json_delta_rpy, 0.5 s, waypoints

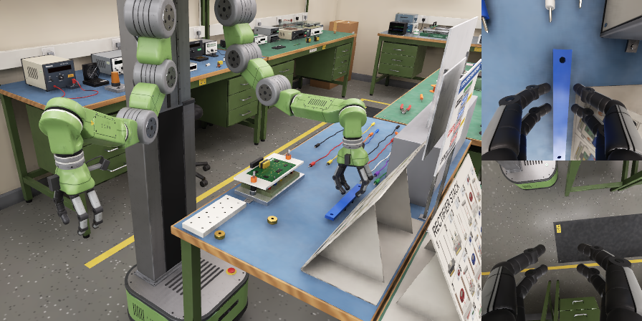R 218 -581 926, 0 0 -100, 100 -7 0, 49, tips 18 -33 147, 18 33 147, -18 32 146, -18 -32 147. L 617 137 836, 16 0 -99, 99 0 16, 34, tips 19 25 147, 18 -25 147, -18 -24 147, -18 24 147. Base. Camera 977 -1011 1472, -52 74 -43, 81 59 3

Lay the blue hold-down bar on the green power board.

{"right": {"position": {"x": -0.1, "y": 0.0, "z": 0.0}, "rotation": {"roll": 0.1, "pitch": 0.0, "yaw": 0.0}, "thumb": {"thumb_x": 0.0, "thumb_y": -0.3, "thumb_z": 0.5}, "index": {"index_x": 0.0, "index_y": -0.1, "index_z": -0.6}, "middle": {"middle_x": 0.0, "middle_y": -0.5, "middle_z": 0.1}, "ring": {"ring_x": 0.0, "ring_y": 0.4, "ring_z": -0.8}}, "left": {"position": {"x": 1.3, "y": -0.6, "z": -14.5}, "rotation": {"roll": -0.1, "pitch": -0.2, "yaw": 0.0}, "thumb": {"thumb_x": 0.0, "thumb_y": 0.1, "thumb_z": 0.0}, "index": {"index_x": 0.0, "index_y": -0.5, "index_z": -0.1}, "middle": {"middle_x": 0.0, "middle_y": -0.1, "middle_z": -0.1}, "ring": {"ring_x": 0.0, "ring_y": 0.3, "ring_z": 0.1}}, "base": {"forward": 0.0, "left": -0.2, "turn_left": 0.0}}
